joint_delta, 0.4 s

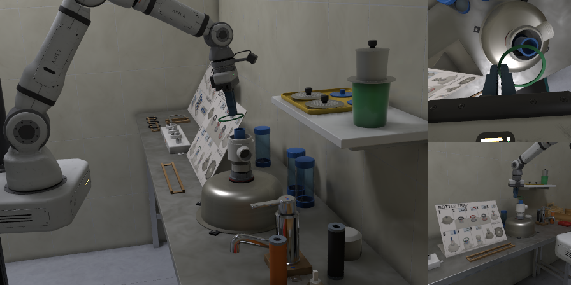R joints -16 24 94 -6 54 34, 614 137 1099, 15 -5 -99, -26 -97 1, 5. Torso joints 546. Base. Camera 541 -1383 1450, 1 96 -28, 100 -2 -5

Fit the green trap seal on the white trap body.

R529523468496502486496 B500500500
